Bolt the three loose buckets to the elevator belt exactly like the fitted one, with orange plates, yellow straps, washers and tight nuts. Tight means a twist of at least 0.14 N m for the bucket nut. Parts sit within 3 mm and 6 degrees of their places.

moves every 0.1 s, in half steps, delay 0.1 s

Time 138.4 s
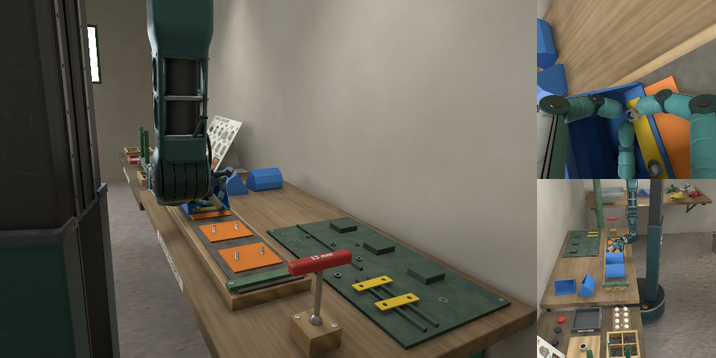C515 R466587493538573556459568439020t500485635i519511637m483510636e463540392

Rt500496502i497498500
R500498500t500496502
R500498498
R500498498
R500498498
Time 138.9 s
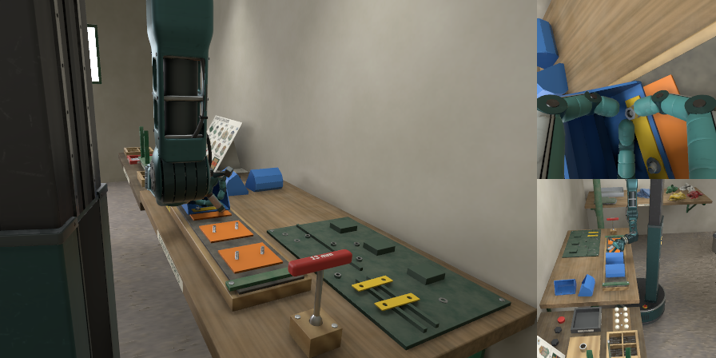C515 R465587492538573556459568439019t500482636i516509637m485509636e463540392

R499496496t500498501
R500488492
R503478488500500502500t500497500i503501499m497501500
R509462479502504509500t500499499
R515452471506510518500i502501500
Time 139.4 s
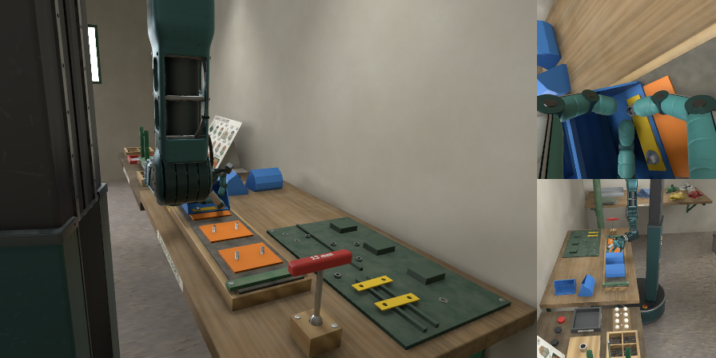C515 R466583490538574556458568440023t500479637i516509636m484510636e464540389

R528456467511524540500
R540468468519536562500
R546478471525544571500
R547484474529550572500
R545490475531554569500
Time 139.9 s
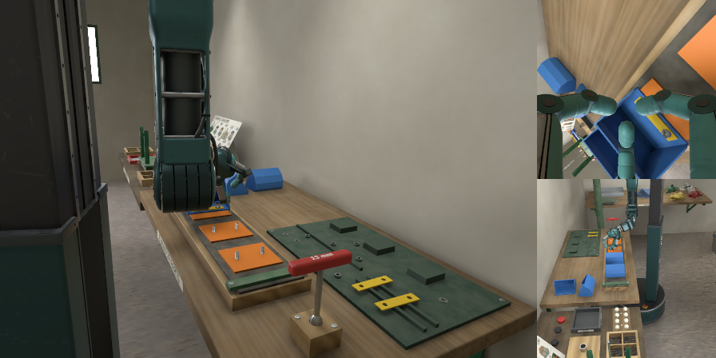C515 R474574482517577561416544468025t500479636i518510636m482510636e468539379

R543494475532556565500
R542496477535560563500
R542498479536562559500
R542500479534564557500
R539500480535566555500
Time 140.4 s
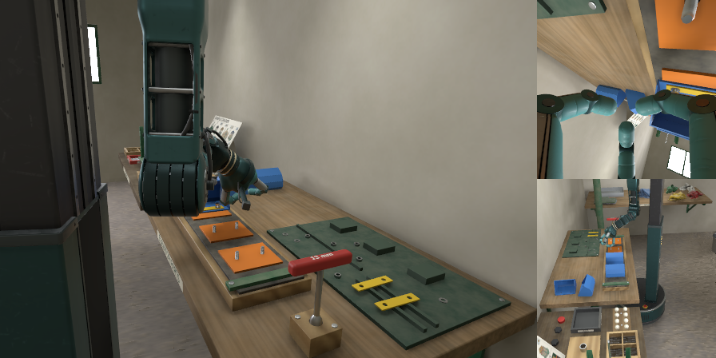C515 R486572476513562578405486526025t500479636i518510636m482510636e466538371

R537502482536570551500
R537502482536572549500
R538502484536572547500
R538502484535574545500
R536502486533576544500
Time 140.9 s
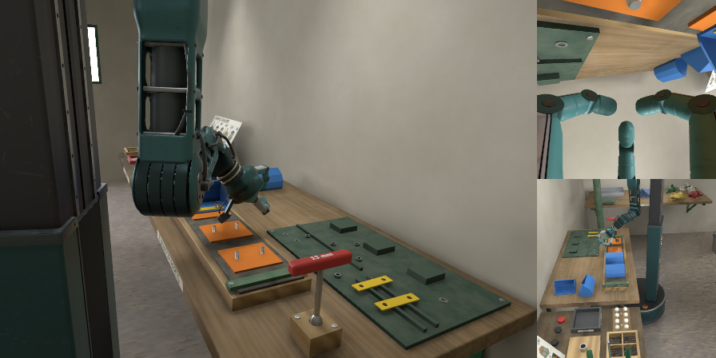C515 R497572471541546579456434561025t500479636i518510636m482510636e465538370

R536504486531578542500
R538504488530580540500
R540502489528582539500
R540504489526582539500
R540504489525582536500
